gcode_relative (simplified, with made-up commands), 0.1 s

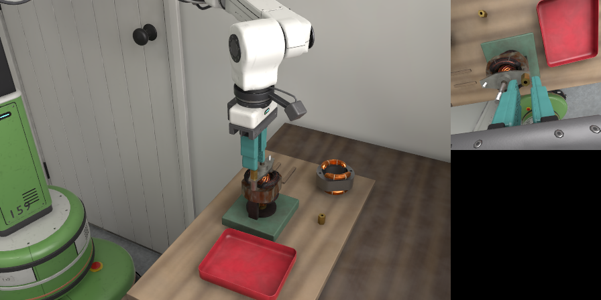R 771 176 187, 0 0 -100, 21 -98 0, 19. Camera 1235 -386 677, -58 61 -54, 74 68 -3

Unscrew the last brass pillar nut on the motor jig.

G91 G1 X0.0 Y0.0 Z-5.2
